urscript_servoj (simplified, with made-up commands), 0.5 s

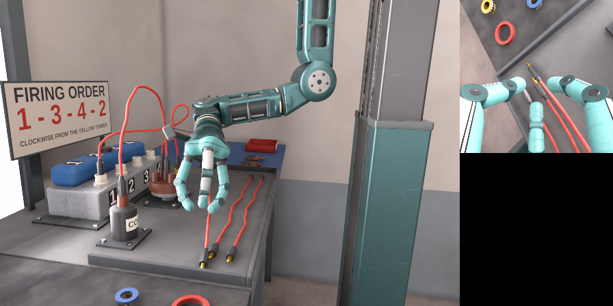R joints -17 -10 90 74 -87 73, 261 248 897, -6 56 -83, 33 -77 -54, 32, tips 0 -24 152, 21 12 153, -21 12 153. Torso joints 836. Base. Camera 98 814 1130, 19 -96 -22, -98 -19 2
servoj([-0.2905, -0.1727, 1.5784, 1.2866, -1.5104, 1.2751])
rq_move(200)
set_thumb([0.000, -0.024, 0.152])
set_index([0.021, 0.012, 0.153])
set_middle([-0.021, 0.012, 0.153])
set_torso([0.836])
set_base([0.000, 0.000, 0.0000])

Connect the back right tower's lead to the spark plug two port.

servoj([-0.3155, -0.1868, 1.4796, 1.3488, -1.3649, 1.3423])
set_thumb([0.000, -0.024, 0.153])
set_middle([-0.022, 0.013, 0.152])
set_base([0.000, 0.000, 0.0001])
